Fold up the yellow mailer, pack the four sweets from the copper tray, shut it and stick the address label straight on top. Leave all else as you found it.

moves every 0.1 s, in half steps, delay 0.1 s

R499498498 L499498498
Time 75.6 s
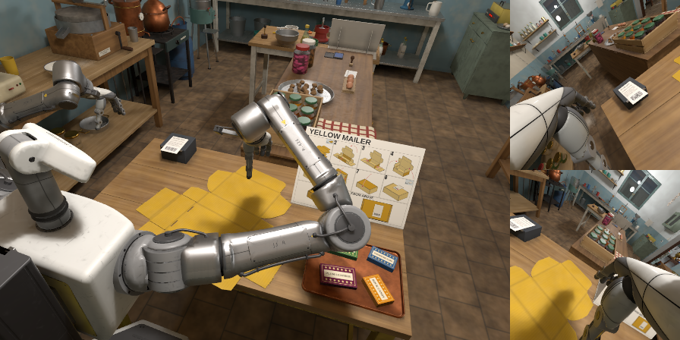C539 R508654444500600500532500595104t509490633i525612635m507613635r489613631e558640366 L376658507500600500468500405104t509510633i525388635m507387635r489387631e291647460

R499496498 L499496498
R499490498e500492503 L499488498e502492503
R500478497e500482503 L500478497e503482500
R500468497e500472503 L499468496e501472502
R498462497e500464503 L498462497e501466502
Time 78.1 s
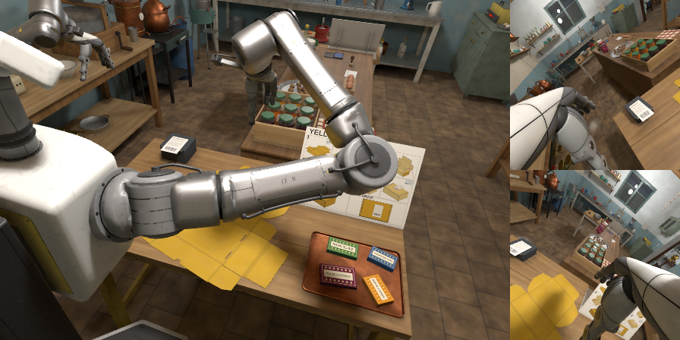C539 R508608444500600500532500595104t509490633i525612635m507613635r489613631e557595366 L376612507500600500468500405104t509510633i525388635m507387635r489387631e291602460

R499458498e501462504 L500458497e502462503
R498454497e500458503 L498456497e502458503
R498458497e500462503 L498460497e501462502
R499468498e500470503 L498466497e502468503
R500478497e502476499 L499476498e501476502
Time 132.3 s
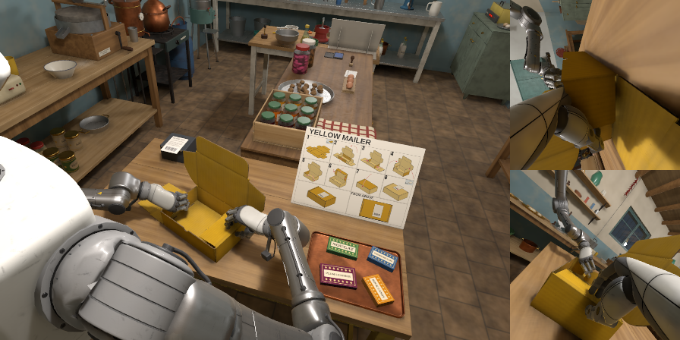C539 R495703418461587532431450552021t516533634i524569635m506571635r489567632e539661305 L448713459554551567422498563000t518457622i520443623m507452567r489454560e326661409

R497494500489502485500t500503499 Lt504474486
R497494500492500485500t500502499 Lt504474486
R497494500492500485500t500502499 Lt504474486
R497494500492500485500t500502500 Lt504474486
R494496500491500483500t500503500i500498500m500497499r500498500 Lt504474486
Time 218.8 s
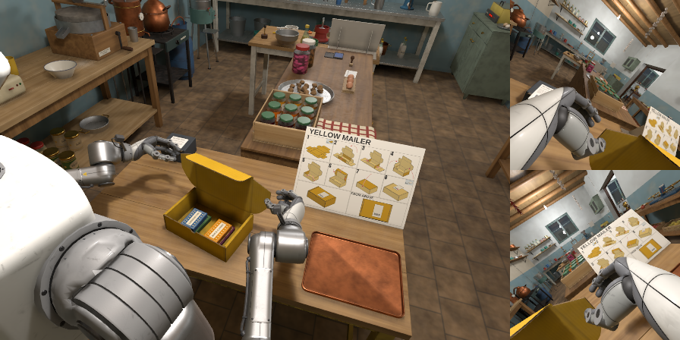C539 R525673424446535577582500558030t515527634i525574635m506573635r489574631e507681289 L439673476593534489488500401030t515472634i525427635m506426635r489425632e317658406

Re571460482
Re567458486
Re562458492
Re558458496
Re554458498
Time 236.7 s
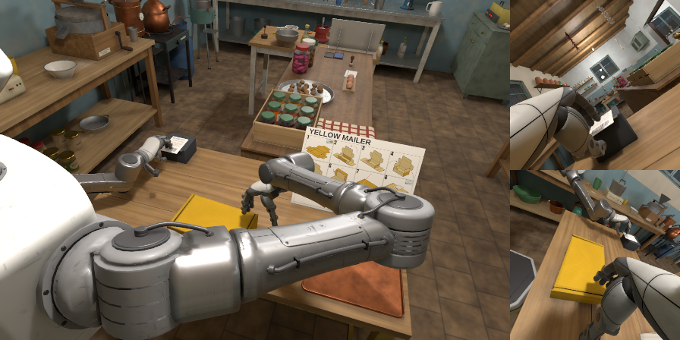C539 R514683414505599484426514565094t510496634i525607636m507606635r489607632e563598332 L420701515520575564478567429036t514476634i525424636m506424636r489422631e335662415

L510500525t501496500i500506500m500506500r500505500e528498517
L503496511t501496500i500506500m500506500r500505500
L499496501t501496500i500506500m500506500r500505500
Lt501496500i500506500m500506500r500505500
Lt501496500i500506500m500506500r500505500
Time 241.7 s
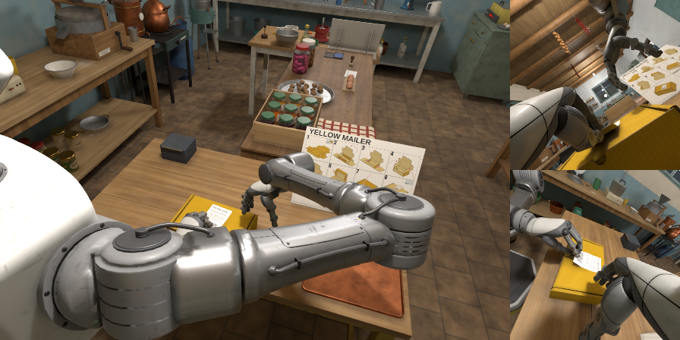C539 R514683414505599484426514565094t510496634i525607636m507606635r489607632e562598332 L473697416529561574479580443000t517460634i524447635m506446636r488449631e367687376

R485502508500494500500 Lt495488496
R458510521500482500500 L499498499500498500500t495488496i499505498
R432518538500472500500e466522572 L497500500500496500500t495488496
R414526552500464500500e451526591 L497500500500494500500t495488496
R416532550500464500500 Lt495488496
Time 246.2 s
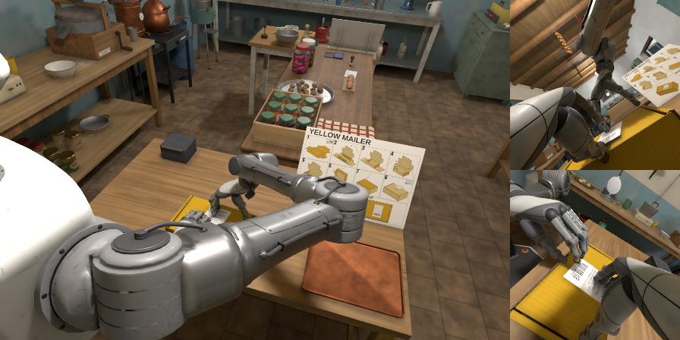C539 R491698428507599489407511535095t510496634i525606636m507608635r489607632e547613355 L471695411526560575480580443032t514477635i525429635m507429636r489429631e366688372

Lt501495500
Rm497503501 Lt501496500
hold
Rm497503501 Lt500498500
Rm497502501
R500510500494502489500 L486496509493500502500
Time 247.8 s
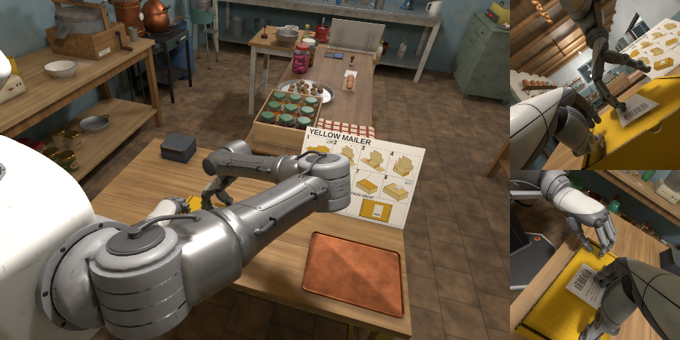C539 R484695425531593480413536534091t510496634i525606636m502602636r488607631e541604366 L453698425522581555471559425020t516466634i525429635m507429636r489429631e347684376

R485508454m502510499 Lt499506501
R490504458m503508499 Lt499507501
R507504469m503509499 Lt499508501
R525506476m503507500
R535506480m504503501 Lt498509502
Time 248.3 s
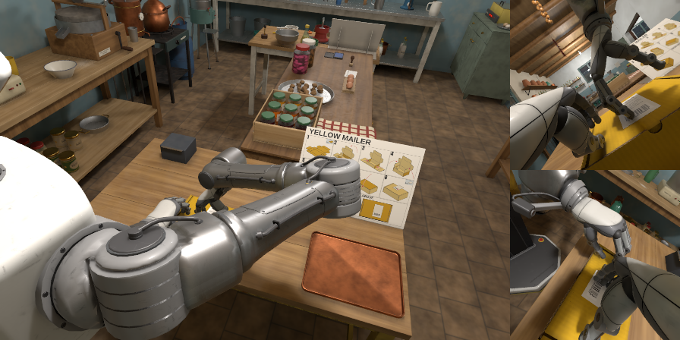C539 R482695415531593480413536534095t510496634i525606635m503609634r488607631e545604361 L453698425522581555471559425021t516466633i525429635m507429636r489429631e347685376

R536508487m504498501
R532508510m504495502 Lt498510502
R527508533m502493502
R524506544m499492502 Lt498511502
R523506546m498495502
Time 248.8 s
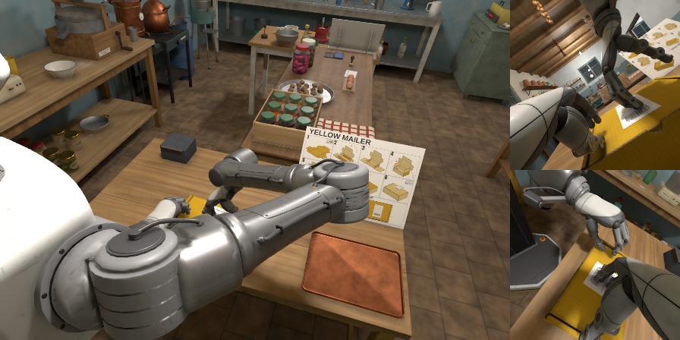C539 R489695417529593480412535533096t510496634i525606635m511610634r489607631e547603359 L453698425522581555471559425021t516467634i525429635m507429636r489429631e347685376

R520506546m498497501 Lt498512502
R517504540 Lt498512502
R512504522m497503501 Lt498513502
Rm497504501
R503506500498502496500m496505501 L500506497t498513502
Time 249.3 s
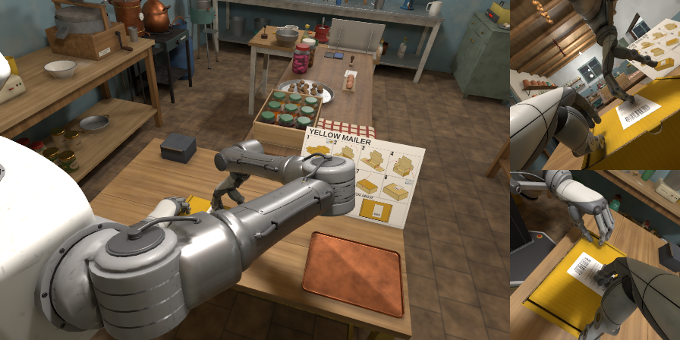C539 R493695428530593479413536533091t510496634i525606635m510602635r490606631e542604364 L453698425522581555471559425022t516467634i525429635m507429636r489429631e348685376

Rm496506500r499501500 Lt498514502
Rm495507500
R504502498t500498499i499502500m495509500r499503500 L500502500499500501500t497518502i500498500m500497500r500497501
R504492498t499494499i499505500m494514500r499507499e497486506 L500492500t496523501i500494500m500494500r500493501
R507472495t499494499i500503501m495516500r499509499 L499474499t496527500i500491500m500491500r500491500
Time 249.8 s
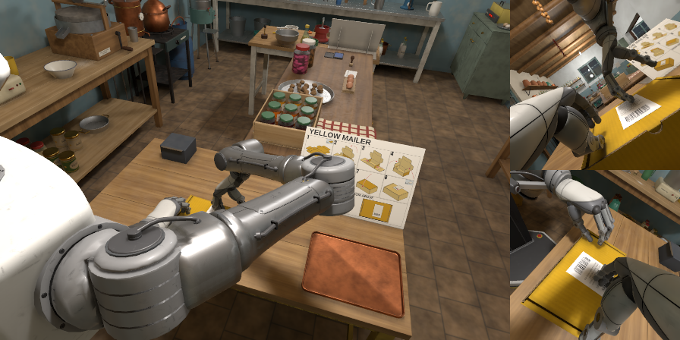C539 R494695428530593479413536533093t510496634i525607635m507603635r489607632e542604364 L453698425522581555471559425023t516468634i525429635m507429636r489429631e348685376

R516434482500506500500i500503500m497514499r500504500 L493444496t496528498i500490500m500490499r500490500
R535412462503512503500m502501500 L483422495t497523497i500489500m500489500r500489500e505500510
R565426435505520507500m504495500 L463420496t500502499i500489500m500489500r500489500e485494513
R586450416506526511500m504494500 L443430499t501495501i500489500m500489500r500489500e464488510
R593462409506528511500 L434438501t501495501i500490500m500490500r500490500e454486506
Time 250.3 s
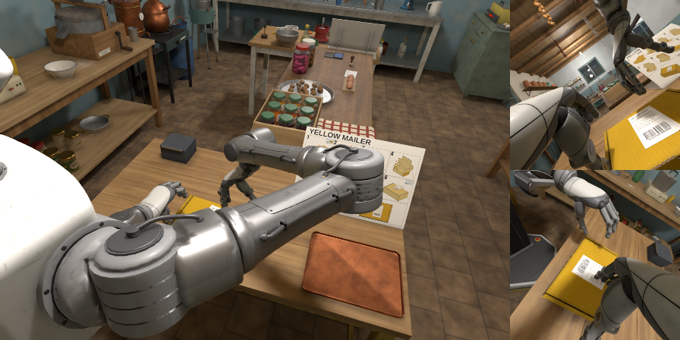C539 R500681423528594479415535539104t509490633i525612635m504618635r488614631e553593352 L450685425522581554471558424071t510501633i525415635m507414635r489414632e347684378

R593464409505528513500 L429442503t500503500i500490500m500490500r500490500e451484506
R591464410505526513500m500499500 L429442503t499507500i500490500m500490500r500490500e451482506
R579466423505524510500 L438448502t498510500i500489500m500489500r500489500e458482507
R544482456 L463472501t498510500i500490500m500489500r500490500e479490505
R511496488499504501500 Lt499507499i500496500m500492500r500492500
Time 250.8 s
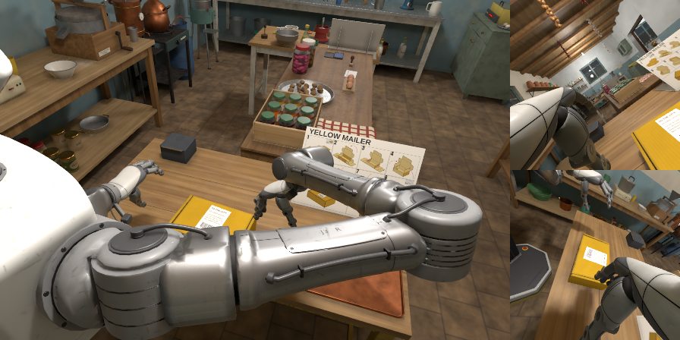C539 R526670397511597480425521563104t509490633i525612635m507613635r488614631e567584315 L430667425522581554470558424092t510503634i525395635m507395635r489395632e333679379

Li500497500
hold
hold
R496496496
L497498494
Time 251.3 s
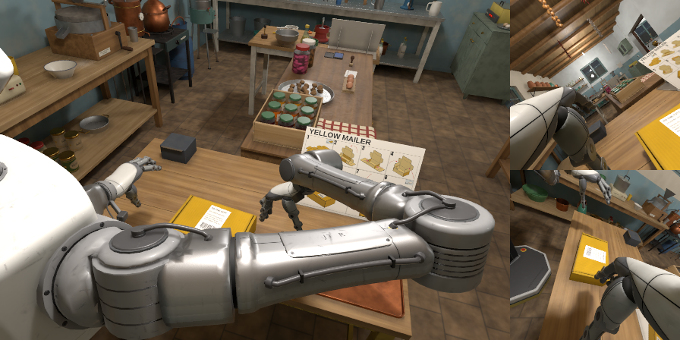C539 R528670396510597479426521564104t509490633i525612635m507613635r488614631e567583314 L429666426521581554471559424104t509510633i525388635m507388635r489387632e332679379

R497498497
hold
hold
L497500497
hold
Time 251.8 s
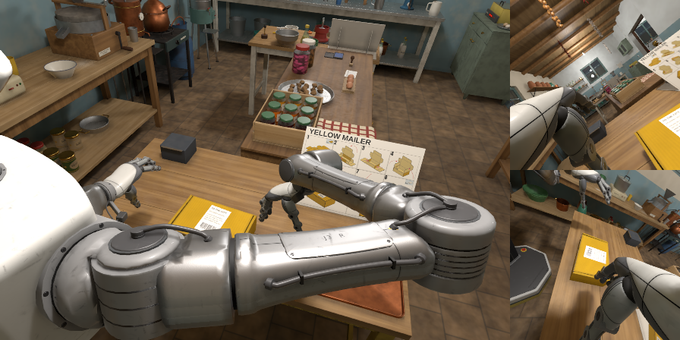C539 R527669395510597479426521564104t509490633i525612635m507613635r488614631e567583313 L429666426521581555471559424104t509510633i525388635m507388635r489387632e333679379

R499498499
hold
hold
hold
hold
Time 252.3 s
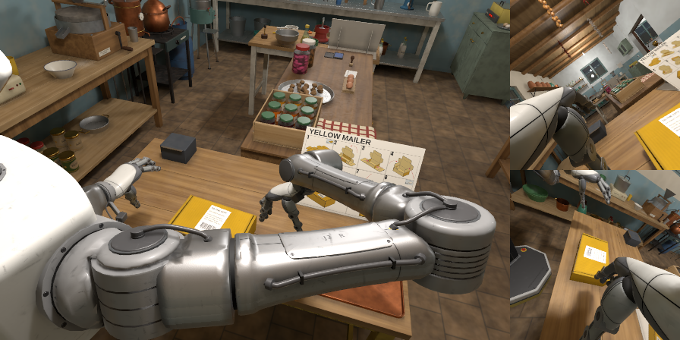C539 R528669395510597479426521564104t509490633i525612635m507613635r488614631e567583313 L429666425521581555471559424104t509510633i525388635m507388635r489387632e332679379

hold
hold
hold
hold
hold
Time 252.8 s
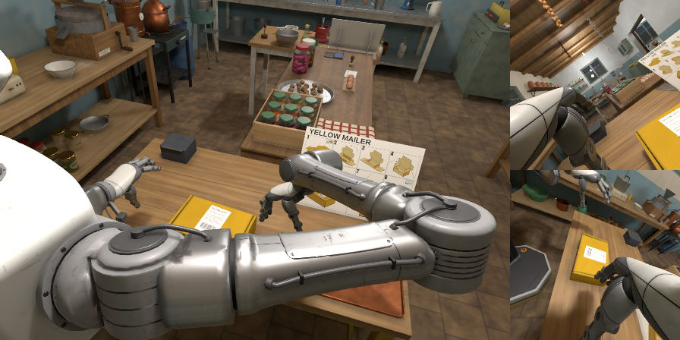C539 R528669395510597479426521564104t509490633i525612635m507613635r488614631e567583313 L429666425521581555471559424104t509510633i525388635m507388635r489387632e332679379

done
